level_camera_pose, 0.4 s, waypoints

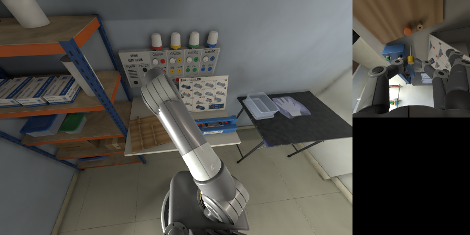R 10 664 625, 43 90 -5, 13 0 99, 10, tips 0 -19 175, 30 94 176, 0 15 176, -30 99 174. Base. Camera 1683, 0 79 61, 100 0 0
R502666406543590495513500599010t500500500i500500500m500500500r500500500 B500500500

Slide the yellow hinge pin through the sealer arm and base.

R519657394517598493538500592000t500515494i500501500m500476489r500496502
